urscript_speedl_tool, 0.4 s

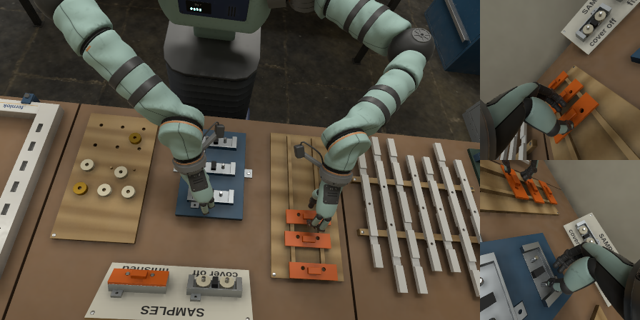R -18 632 206, -3 99 11, 35 11 -93, 19, tips 13 24 104, 20 56 105, 6 56 105. L 238 628 172, -1 100 0, 2 0 100, 26, tips 12 -20 104, 20 -58 105, 5 -59 106. Camera 677, 10 90 43, 99 -11 0

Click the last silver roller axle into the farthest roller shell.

speedl(in_tool([-0.018, -0.045, -0.049, -0.02, 0.01, -0.05]), a=5) # right
rq_move(106) # right
set_thumb([-0.003, -0.023, -0.003]) # right
set_index([0.000, 0.021, 0.000]) # right
set_middle([0.000, 0.021, 0.000]) # right
speedl(in_tool([0.000, -0.002, 0.001, 0.00, 0.00, 0.00]), a=5) # left
rq_move(172) # left
set_thumb([0.000, 0.000, 0.000]) # left
set_index([0.000, 0.000, 0.000]) # left
set_middle([0.000, 0.000, 0.000]) # left
